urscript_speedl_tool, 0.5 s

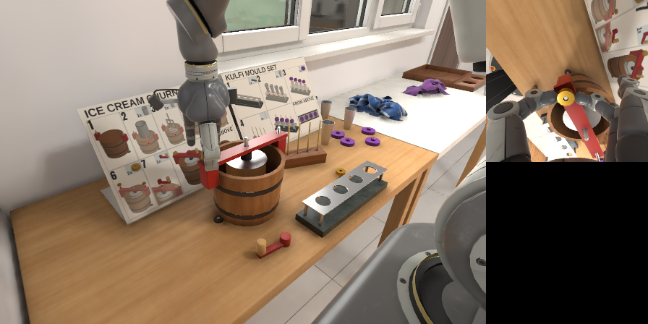R -77 314 531, 0 100 1, -23 -1 97, 29, tips 0 -29 158, 30 99 175, 0 23 160, -30 96 176. Camera 503, 0 52 85, 100 1 0

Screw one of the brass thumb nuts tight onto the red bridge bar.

speedl(in_tool([0.004, -0.001, 0.000, 0.00, -0.01, -1.98]), a=5)
rq_move(194)
set_thumb([0.000, 0.000, 0.001])
set_index([0.000, 0.047, -0.034])
set_middle([0.000, 0.006, 0.003])
set_ring([0.000, 0.051, -0.032])
